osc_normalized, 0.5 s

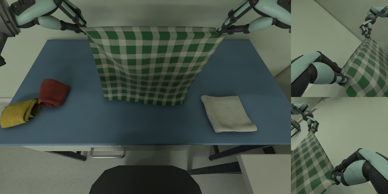R 454 -179 1119, 35 54 -76, 42 64 64, 0, tips 14 39 103, 18 44 106, 4 33 103. L 453 142 1120, 35 -54 -76, -41 65 -64, 0, tips 14 -38 105, 19 -44 106, 3 -38 105. Base. Head 0 48. Camera 165 0 1299, 52 0 -86, 0 -100 0

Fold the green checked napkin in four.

[0.243, -0.002, -0.164, -0.004, 0.002, -0.040, 1.00, 0.000, 0.000, 0.000, 0.000, 0.000, 0.000, 0.000, 0.000, 0.000, 0.242, -0.002, -0.164, 0.000, 0.004, 0.048, 1.00, 0.000, 0.000, 0.000, 0.000, 0.000, 0.000, 0.000, 0.000, 0.000, 0.000, 0.000, 0.000, 0.000, 0.000]
